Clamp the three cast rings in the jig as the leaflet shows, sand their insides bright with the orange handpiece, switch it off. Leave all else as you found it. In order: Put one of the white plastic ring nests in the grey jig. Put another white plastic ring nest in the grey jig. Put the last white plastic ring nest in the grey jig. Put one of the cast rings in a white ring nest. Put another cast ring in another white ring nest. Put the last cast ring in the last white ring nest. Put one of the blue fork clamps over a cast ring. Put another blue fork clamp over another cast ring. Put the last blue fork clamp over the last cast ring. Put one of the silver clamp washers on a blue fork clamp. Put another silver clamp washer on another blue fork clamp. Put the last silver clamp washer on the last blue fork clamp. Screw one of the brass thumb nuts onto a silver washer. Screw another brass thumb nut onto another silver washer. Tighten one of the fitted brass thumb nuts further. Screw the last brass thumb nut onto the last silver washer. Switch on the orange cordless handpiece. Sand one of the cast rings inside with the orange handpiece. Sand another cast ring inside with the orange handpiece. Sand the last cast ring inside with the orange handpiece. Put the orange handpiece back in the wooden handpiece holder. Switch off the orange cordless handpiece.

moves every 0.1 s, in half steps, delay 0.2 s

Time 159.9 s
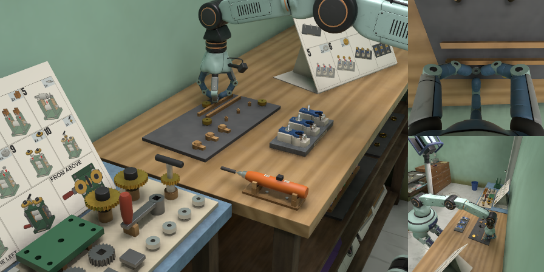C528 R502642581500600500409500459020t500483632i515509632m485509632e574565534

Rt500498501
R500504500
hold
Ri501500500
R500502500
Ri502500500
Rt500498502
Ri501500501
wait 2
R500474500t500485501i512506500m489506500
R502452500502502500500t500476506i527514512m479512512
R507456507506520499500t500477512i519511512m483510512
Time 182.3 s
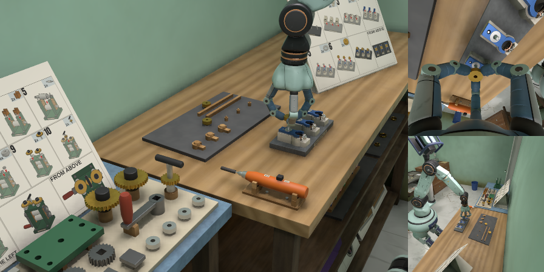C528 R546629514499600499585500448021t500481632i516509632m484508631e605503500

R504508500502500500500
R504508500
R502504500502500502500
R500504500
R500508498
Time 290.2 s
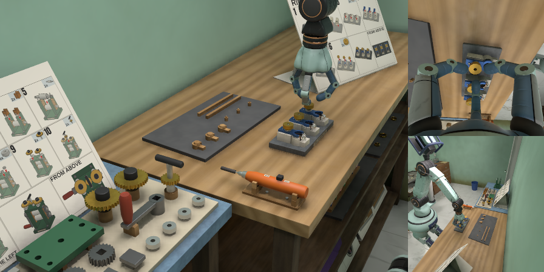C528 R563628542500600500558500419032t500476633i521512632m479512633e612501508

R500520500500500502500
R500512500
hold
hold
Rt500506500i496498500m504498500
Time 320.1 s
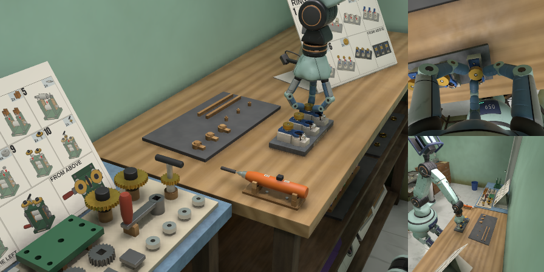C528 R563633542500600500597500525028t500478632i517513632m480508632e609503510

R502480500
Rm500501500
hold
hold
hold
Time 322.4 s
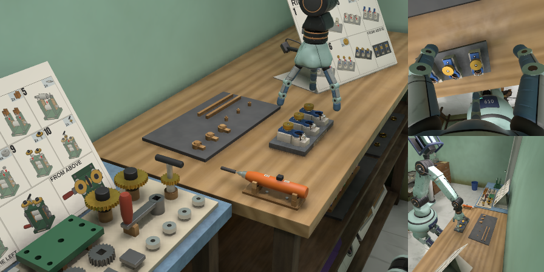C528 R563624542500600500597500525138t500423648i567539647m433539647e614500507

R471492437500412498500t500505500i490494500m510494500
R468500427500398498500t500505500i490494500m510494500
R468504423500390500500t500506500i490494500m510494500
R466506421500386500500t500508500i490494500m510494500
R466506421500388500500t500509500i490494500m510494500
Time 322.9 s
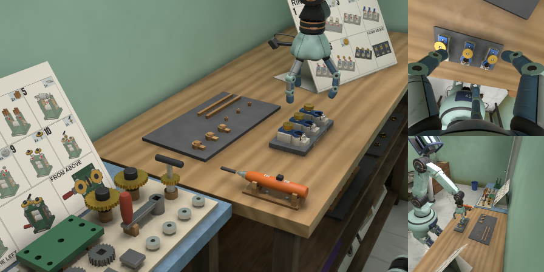C528 R558616530500600500566500575103t500437647i550529647m450529647e617497501

R466506421498388500500t500509500i490494500m510494500
R468508421498390498500t500509500i489494500m511494500
R468508421500388498500t500508500i495498500m505498500
R468510421500388500500t500511500i495497500m505498500
R468510421498388500500t500512500m503498500
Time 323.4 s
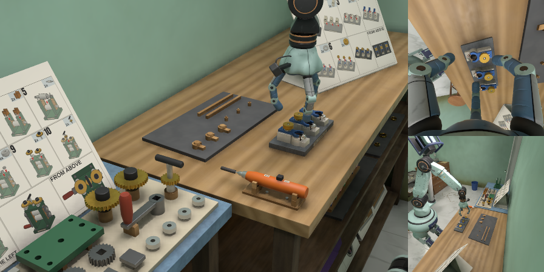C528 R549618508501600501467500594071t500450647i535520647m465520647e613498496

R466510423498388500500t500501499i497498499m503498499
R466510423498388500500t500504499i492496498m508495498
R468510421498388500500t500502500i499500500m501500500
R468510421500388500500t500506499i496498499m504498499
R466512423500390500500t500510498i492495497m508495497
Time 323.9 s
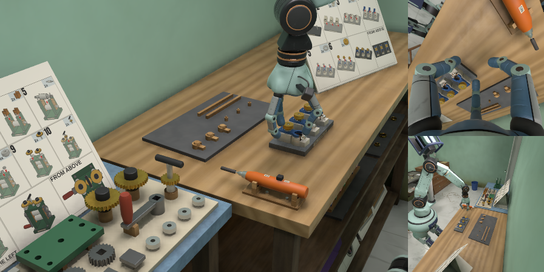C528 R541620489500600501404500527056t500460646i530517646m471517646e605501491

R466512423498390500500t500501500i500499500m500499500
R473510432498404500500t500499501i505503502m495503502
R481508452500430500500
R489504473500458500500
Rm498501500
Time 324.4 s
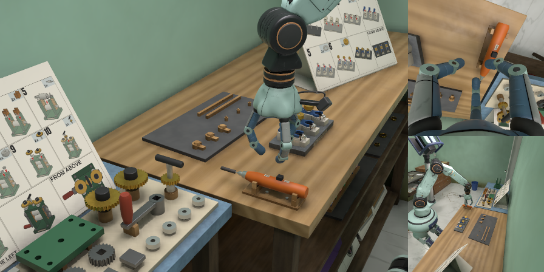C528 R532623468500600500428501431042t500467646i524513645m476513645e597506483

hold
hold
R500504500
R498516504498500500500
R499528510
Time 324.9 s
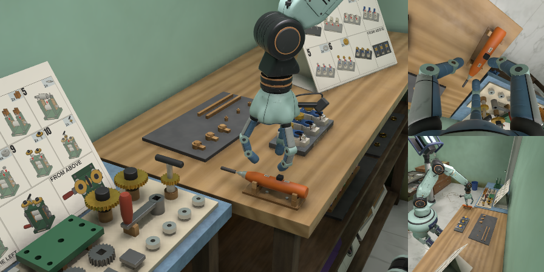C528 R530624463500600500448501415052t500466646i529517647m471517647e595507482

R499528508
R498518502
R498512502
R496510504i502501501
R493510507i503501502
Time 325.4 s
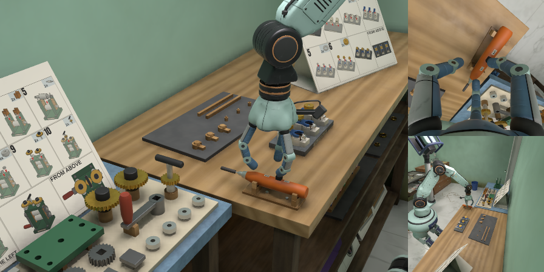C528 R529629464500600499448499415051t500466646i528516646m471517647e593509482

R489508507
R489508507i504501502
R491508507i504502502
R493508507i504502503
hold
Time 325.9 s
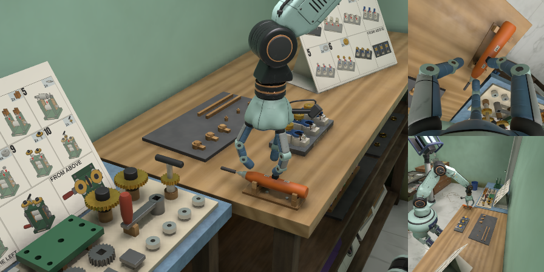C528 R527629465501600498448499415051t500466646i528516645m471517647e592510482

R498504502
R500500498
R508498479
R516498458502500502500i501502501
R521498448
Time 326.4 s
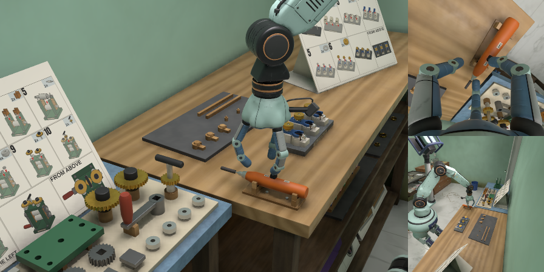C528 R526628466501600499448499415053t500466646i530517647m471517647e592510483

R519496450i499500499
R511498471i499499499
R503498492i499499499
R500500500
R500500500
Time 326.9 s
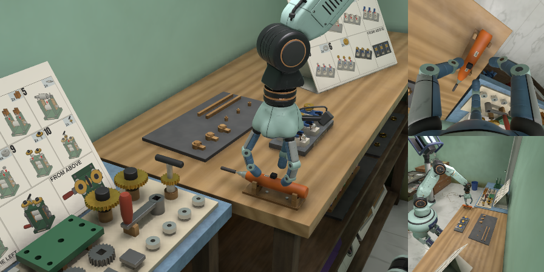C528 R530628455500600500448500415053t500466646i530518647m471517647e594509478

R500502500
R500518500
R500540500
R500544500
R500534500
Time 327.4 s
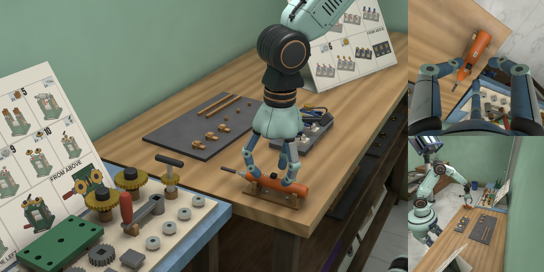C528 R530628455500600500448499415052t500466646i530517647m471517647e593509478

R500518500500500500500
hold
R500502500
Rt500503500i497498500m503498500
Rt500504500i495497500m504498500
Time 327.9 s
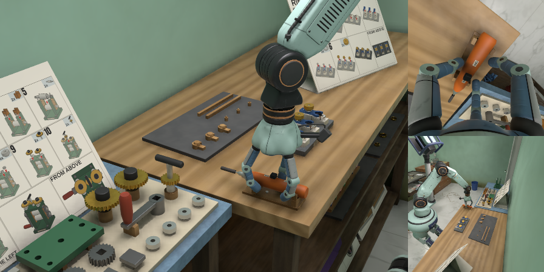C528 R531636455500600500448500415052t500466646i530517647m471517647e589513477

Rt500504500m504498500
Rt500499500i495497500m504498500
Ri495497500m504498500
Ri495497500m504498500
Ri495497500m504497500
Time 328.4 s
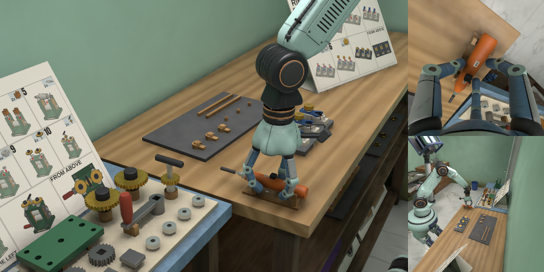C528 R531637455500600500448500415043t500469647i525514647m475515647e589513477

Ri495497500m504497500
Ri495497500m504497500
Ri495497500m504498500
Ri495497500m504498500
Ri495497500m504498500
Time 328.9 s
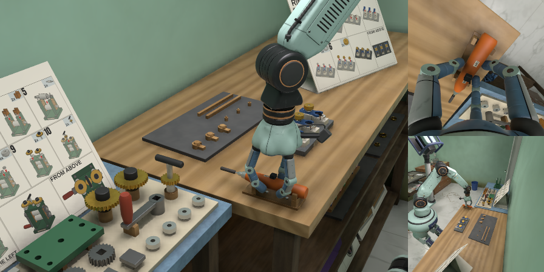C528 R531637455500600500448500415035t500467646i518510647m480511647e589513477

Ri495497499m504498500
Ri494497499m505498500
Ri499499499m505497500
Rm505497500
Rm505497500
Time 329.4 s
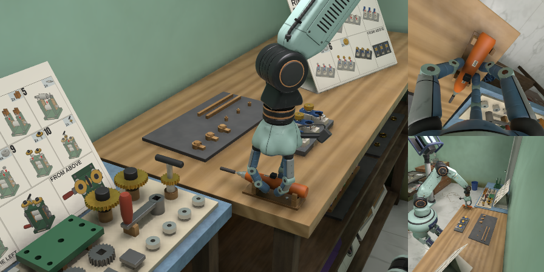C528 R531637455500600500448500415026t500467646i511507647m486508647e589513477

Rm505497499
Rm506496499
Rt500504499i496498498m505496497
Rt500517494i481489487m520488485
Rt500529487i469482474m531481470
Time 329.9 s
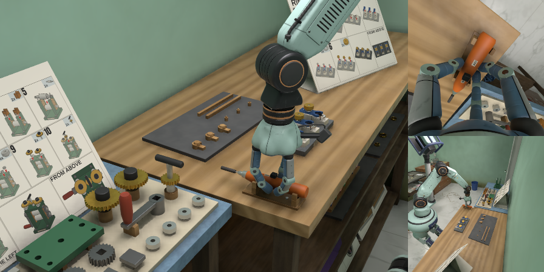C528 R530637455500600500448500415021t500466647i511506646m492506648e589513477

Rt500534483i468480469m534479464
hold
hold
R500474500t500532484
R502450504498502500500
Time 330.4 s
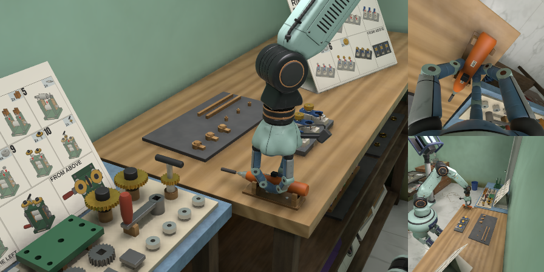C528 R531637455500600500448500415013t500469646i506504643m496504645e589513477

R513440529484514500500
R524442560468526497500
R533444583455536497500
R540444594449542495500
R543444600445544496500
